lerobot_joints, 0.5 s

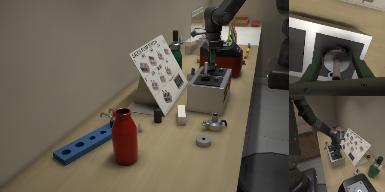R joints -35 36 105 0 40 -161, 427 179 161, 0 0 -100, 28 -96 0, 64. Torso joints 533. Base. Camera 262 1423 540, 35 -85 -40, -93 -36 -4
{"j1.pos": -35.2, "j2.pos": 35.5, "j3.pos": 104.6, "j4.pos": -0.3, "j5.pos": 40.0, "j6.pos": -160.9, "grip.pos": 58, "t1.pos": 533.2, "forward.pos": 0.0, "left.pos": 0.0, "turn_left.pos": 0.0}

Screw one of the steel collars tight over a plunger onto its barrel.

{"j1.pos": -35.2, "j2.pos": 35.3, "j3.pos": 104.8, "j4.pos": -0.2, "j5.pos": 39.5, "j6.pos": -167.4, "grip.pos": 22, "t1.pos": 533.2, "forward.pos": 0.0, "left.pos": 0.0, "turn_left.pos": 0.0}
